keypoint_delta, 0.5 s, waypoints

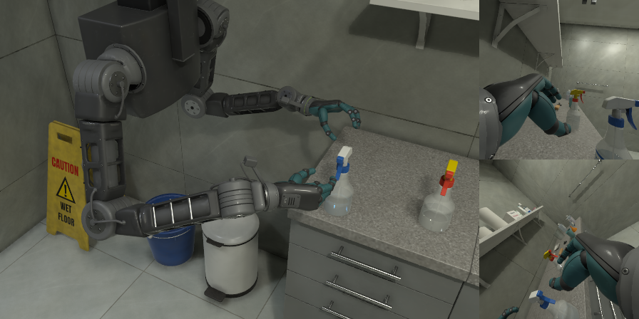R 186 666 844, 57 15 81, 82 2 -57, 22, tips 15 21 125, 15 72 126, 6 43 74, -10 41 66. L 307 749 1170, 36 45 -82, -80 60 -2, 58, tips 15 -10 125, 21 -83 126, 4 -83 125, -12 -84 121. Base. Camera 1759, 0 59 81, 100 1 0

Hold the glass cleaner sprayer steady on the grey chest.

R524540527490475506486473516t500500500i500500500m499500500r500500500 L537433442424543548444572500t500500500i500500500m500500500r500501500 B500500500
